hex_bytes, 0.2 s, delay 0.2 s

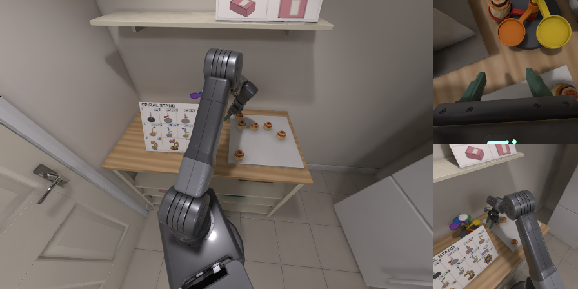R 68 602 751, -47 86 18, 36 0 93, 69. Base. Head -24 50. Camera 1578, 0 77 64, 100 0 0

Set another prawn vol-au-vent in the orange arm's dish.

66191F7A38008008005F3800800800800800
